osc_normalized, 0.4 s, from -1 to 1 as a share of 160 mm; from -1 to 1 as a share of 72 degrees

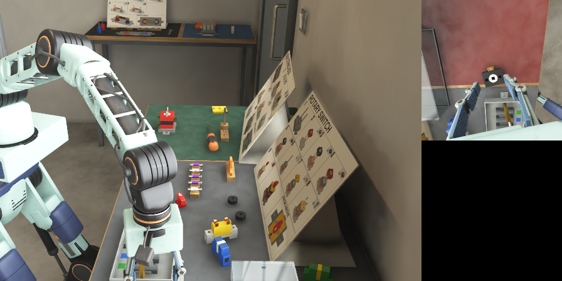R 607 -324 58, 0 0 -100, -86 -50 0, 66. Base. Camera 866 -865 681, -25 86 -45, 96 29 2

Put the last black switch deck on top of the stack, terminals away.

[-0.015, -0.019, -0.182, 0.000, 0.000, -0.007, 0.05, 0.000, 0.000, 0.000]
